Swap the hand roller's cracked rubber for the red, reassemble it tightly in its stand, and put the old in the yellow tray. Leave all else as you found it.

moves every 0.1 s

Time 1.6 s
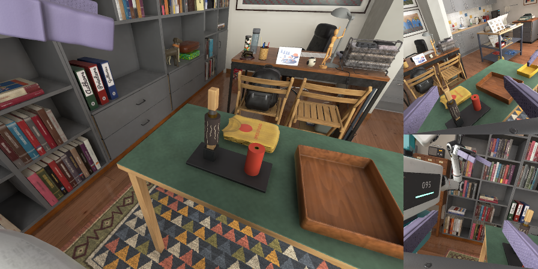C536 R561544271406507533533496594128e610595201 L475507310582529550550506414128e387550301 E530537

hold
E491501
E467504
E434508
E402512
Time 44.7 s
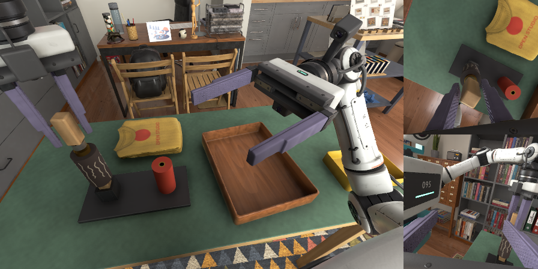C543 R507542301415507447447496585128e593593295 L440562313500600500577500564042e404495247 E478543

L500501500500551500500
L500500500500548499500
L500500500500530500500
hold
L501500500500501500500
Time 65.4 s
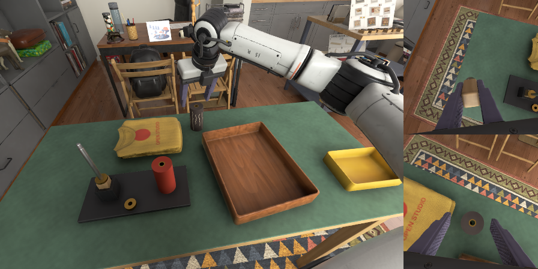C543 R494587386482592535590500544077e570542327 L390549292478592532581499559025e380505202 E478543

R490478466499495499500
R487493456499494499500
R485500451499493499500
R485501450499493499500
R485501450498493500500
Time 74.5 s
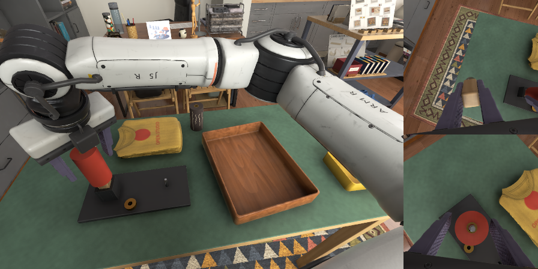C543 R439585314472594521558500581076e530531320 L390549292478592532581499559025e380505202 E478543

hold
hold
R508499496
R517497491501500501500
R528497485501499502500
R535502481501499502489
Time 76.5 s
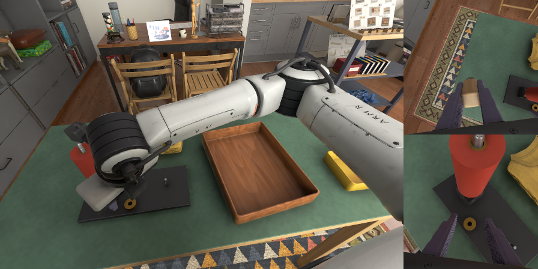C543 R455604306468592523558500582054e543542325 L390549292478592532581499559025e380505202 E478543

R500505500500500499497
R501512500500500499492
R501517500
R501519500
R500517500
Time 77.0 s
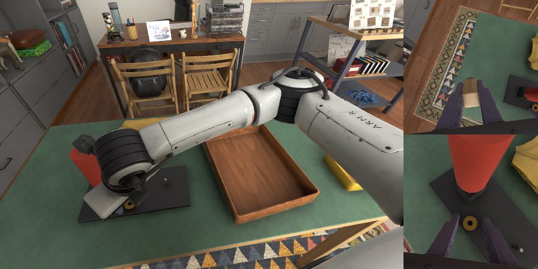C543 R455612306469592523558499582046e543545325 L390549292478592532581499559025e380505202 E478543

R500511500
R500506499499500500500
R500502500
hold
R500499500500500500460
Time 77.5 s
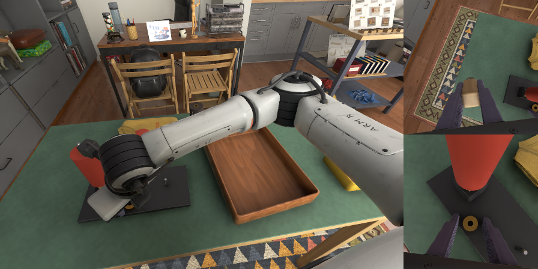C543 R455614306469593522558500582046e543547325 L390549292478592532581499559025e380505202 E478543

R500499500500500500460
R500500500500500500460
hold
R500500500500500500460
hold
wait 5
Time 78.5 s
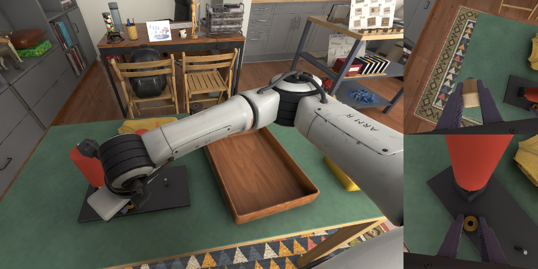C543 R455614306469593522558500582028e543547325 L390549292478592532581499559025e380505202 E478543

R500491500
R500480500
R501467500
R501456500
R500450500
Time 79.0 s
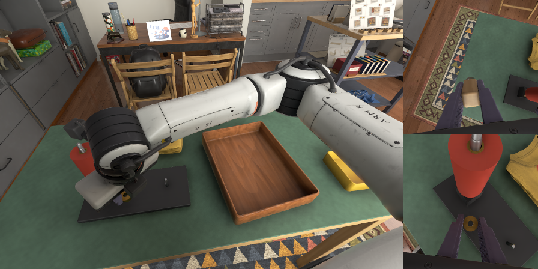C543 R456600306469592522558500582028e543540326 L390549292478592532581499559025e380505202 E478543

R500448500
R500447500
R500447500
R499447500
R495449502
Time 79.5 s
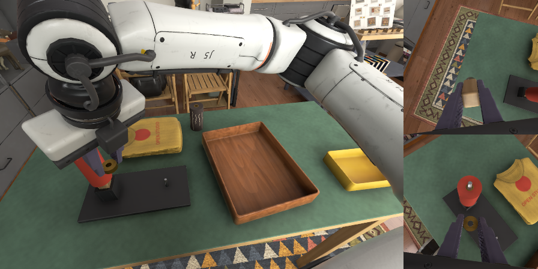C543 R455571306469593522558500582028e542525324 L390549292478592532581499559025e380505202 E478543

R483462509
R470477515501501500500
R467492517
R471502515
R482509510
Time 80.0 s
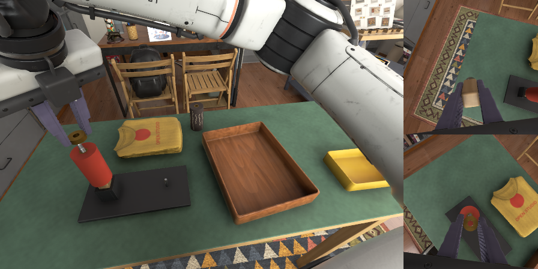C543 R442560312470593522558500581028e531519319 L390549292478592532581499559025e380505202 E478543

R492513505
R498509502
hold
R500501500
hold
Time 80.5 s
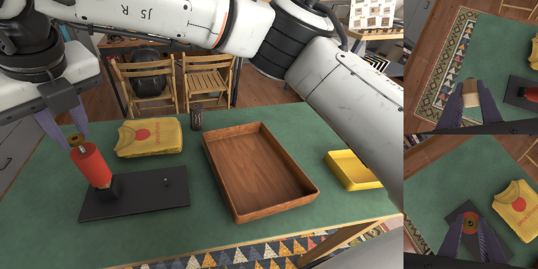C543 R440564314469592523558500581028e530521319 L390549292478592532581498559025e380505202 E478543

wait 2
R500500500
R500502501499499500500
R499504501
R499504501
R500503500
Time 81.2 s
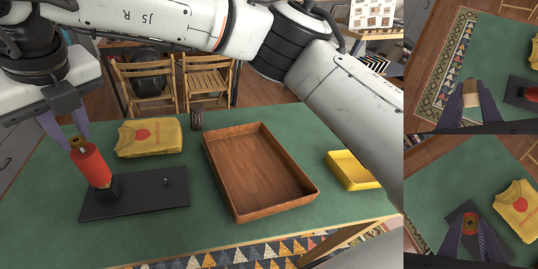C543 R439565314469593521558500582028e530522319 L390549292478592532581499559025e380505202 E478543

R500503500
R500503500
hold
hold
hold
R501504500
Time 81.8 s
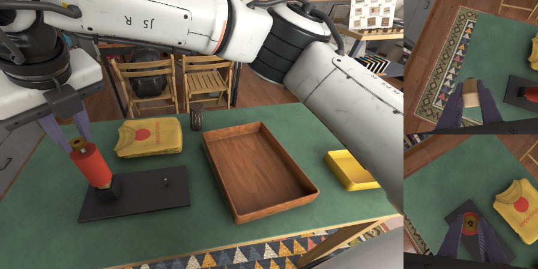C543 R439566314469593521558500582028e530522319 L390549292478592532581498559025e380505202 E478543

R501508500
R500509500
R500508500500501500522
R500505499
hold
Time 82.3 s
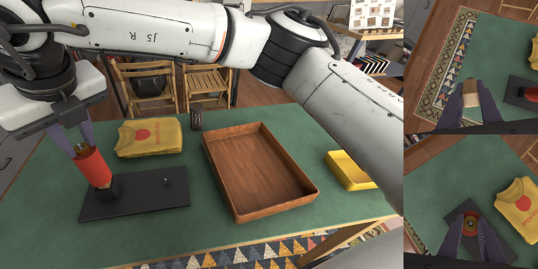C543 R440570314469593522558500581028e531524320 L390549292478592532581498559025e380505202 E478543

hold
hold
hold
R500491500
R502482502
R508477511
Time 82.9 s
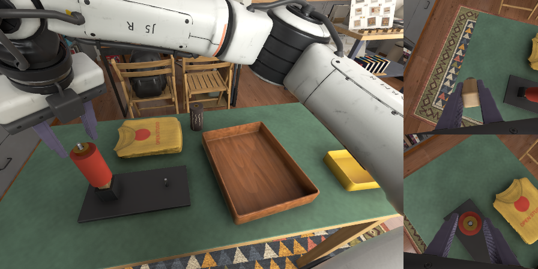C543 R440566314469593522558500581050e531522319 L390549292478592532581498559025e380505202 E478543

R516478522
R524486532
R530497539500501500503 L502500501
R531505541500502500500 L508501503498500499500
R531509541500504499508 L517501507496500498500
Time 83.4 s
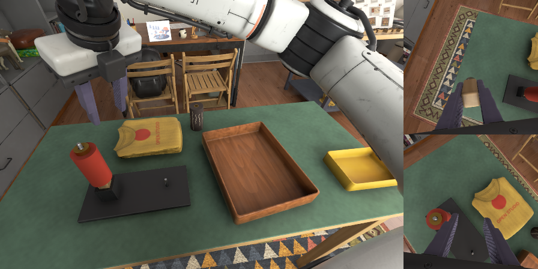C543 R451561330469593522559501581050e544522324 L391549293478592532581498559025e381505203 E478543

R531514541500507499500 L529502511494500496500
R530518540500509500513 L539504515493500495500e515480532
R530519540501510500500 L545504517492500494500e519479537
R530520540501511500505 L547504518491500494500e522483541
R530520539500511500500 L548504518491500494500e524488542
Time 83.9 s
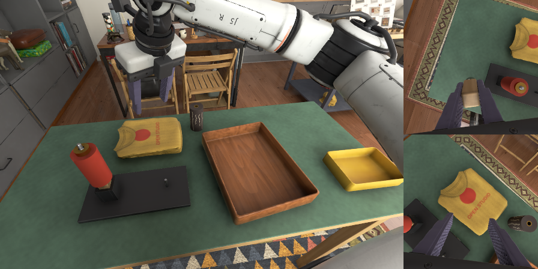C542 R469571355474593527572500569069e558529327 L412551302488598518581500559025e389495222 E478543

R530521539500511500506 L548504518492500494500e526491541
R530519539500511500500 L546504517492500494500e526495539
R529519538500510500505 L543504516492500494500e526499536
R528519538501510499500 L535507514494500495500e521502529
R527519535501510499503 L526511510496500496500e515504522
